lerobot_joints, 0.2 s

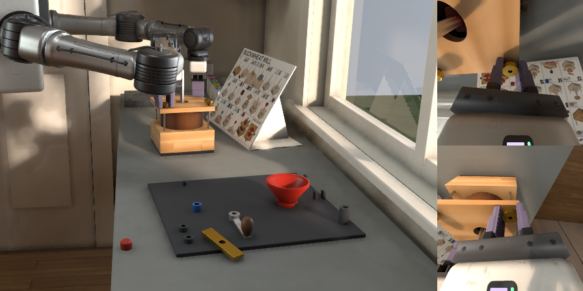R joints 79 44 -83 122 83 -94 160, 428 -165 163, 0 0 -100, -99 -12 0, 25. L joints 86 7 -89 73 86 -89 -133, 577 -37 164, 0 0 -100, 33 94 0, 27. Torso joints 351. Base. Camera -18 -1810 563, 34 89 -30, 94 -35 2
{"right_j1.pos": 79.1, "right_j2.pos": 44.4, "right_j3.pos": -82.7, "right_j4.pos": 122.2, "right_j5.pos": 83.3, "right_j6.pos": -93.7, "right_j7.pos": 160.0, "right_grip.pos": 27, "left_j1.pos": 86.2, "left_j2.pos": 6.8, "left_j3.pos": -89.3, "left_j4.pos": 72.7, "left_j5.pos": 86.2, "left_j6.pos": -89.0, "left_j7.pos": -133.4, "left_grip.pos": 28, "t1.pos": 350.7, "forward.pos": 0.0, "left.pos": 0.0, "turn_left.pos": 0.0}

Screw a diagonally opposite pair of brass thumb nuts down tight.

{"right_j1.pos": 79.2, "right_j2.pos": 44.2, "right_j3.pos": -82.6, "right_j4.pos": 122.1, "right_j5.pos": 83.4, "right_j6.pos": -93.8, "right_j7.pos": 160.0, "right_grip.pos": 0, "left_j1.pos": 86.2, "left_j2.pos": 6.8, "left_j3.pos": -89.3, "left_j4.pos": 72.7, "left_j5.pos": 86.3, "left_j6.pos": -89.2, "left_j7.pos": -133.3, "left_grip.pos": 0, "t1.pos": 350.8, "forward.pos": 0.1, "left.pos": 0.0, "turn_left.pos": 0.0}
